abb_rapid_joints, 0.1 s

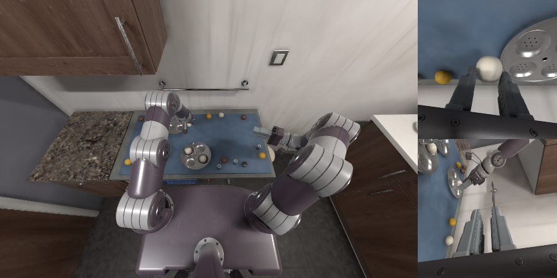R joints 42 33 52 73 -109 -93 110, 433 -239 1152, 39 92 -7, 2 7 100, 16. L joints -6 66 -2 87 -7 2 1, 632 134 984, 46 -4 -89, 19 98 6, 35. Torso joints 870. Base. Head 0 57. Camera 15 -1 1732, 54 0 -84, 0 -100 0
T_ROB_R: MoveAbsJ [42.0,32.5,52.3,73.2,-109.2,-93.2,109.9], vmax, fine, tool0;
T_ROB_R: g_MoveTo 15.6;
T_ROB_L: MoveAbsJ [-5.6,65.6,-2.4,86.7,-7.1,2.4,0.8], vmax, fine, tool0;
T_ROB_L: g_MoveTo 34.5;
Set_torso [870.4];
Set_base [0.0,0.0,0.0];
Set_head [0.1,57.4];

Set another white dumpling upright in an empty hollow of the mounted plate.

T_ROB_R: MoveAbsJ [42.0,32.4,52.3,73.4,-109.2,-93.1,109.9], vmax, fine, tool0;
T_ROB_L: MoveAbsJ [-4.5,54.5,5.6,102.3,0.8,-13.9,-20.4], vmax, fine, tool0;
T_ROB_L: g_MoveTo 33.0;
Set_base [0.0,-0.1,0.0];
Set_head [0.3,57.4];
